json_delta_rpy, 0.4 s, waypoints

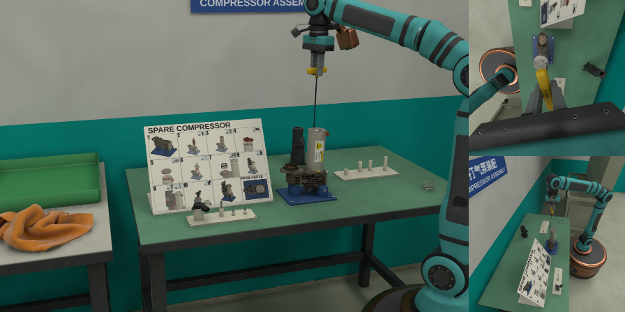R 550 184 1182, -1 -1 -100, 100 8 -1, 17. Camera -814 1163 1444, 85 -42 -32, -44 -90 0

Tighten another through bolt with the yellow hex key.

{"arm": {"position": {"x": -0.2, "y": -0.1, "z": 6.9}, "rotation": {"roll": 0.0, "pitch": 0.1, "yaw": 3.0}, "grip": 0.00}}
